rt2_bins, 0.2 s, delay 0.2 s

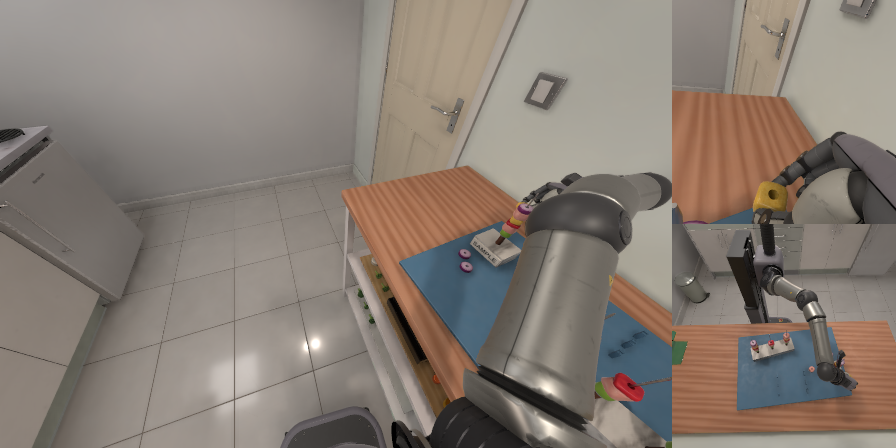R 461 -622 145, 32 38 -87, 76 -64 0, 10, tips 12 22 104, 13 53 105, 5 37 57, -8 34 51. Base. Camera 129 -21 545, 68 -16 -72, -23 -97 0

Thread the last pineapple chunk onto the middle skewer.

0 137 138 156 128 128 128 255 128 128 128 128 128 128 128 128 127 128 128 127 128 128 128
